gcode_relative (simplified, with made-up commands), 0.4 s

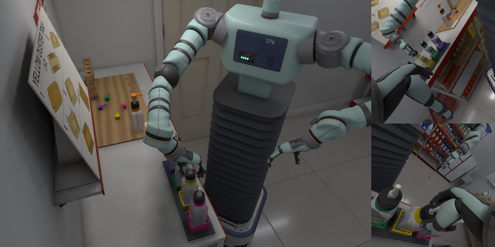R 525 -49 177, 0 0 -100, -43 90 0, 41, tips 12 12 105, 18 66 105, 4 66 105. L 337 211 182, 0 0 -100, -50 87 0, 81, tips 13 10 103, 18 -89 104, 3 -90 105. Base. Camera 1042 192 879, -68 -34 -65, -46 89 1

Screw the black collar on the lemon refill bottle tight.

T1 G91 G1 X1.5 Y0.6 Z-0.7 A-0.1 B0.1 C-1.1 S25.1
T1 M100 (thumb) 1.1 11.5 -2.4
T1 M100 (index) -0.5 -7.8 -1.5
T1 M100 (middle) 0.0 -4.9 -1.5
T2 G91 G1 X0.2 Y0.4 Z-0.2
